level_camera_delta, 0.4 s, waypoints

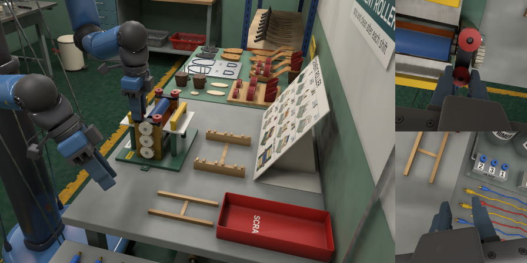R -179 461 525, 55 82 -14, 19 -28 -94, 33. L -157 460 813, 0 100 0, -23 0 -97, 26. Base. Camera 1467, 2 54 84, 100 -3 0

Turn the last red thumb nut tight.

R500500500 L500500500500510500484 B500500500
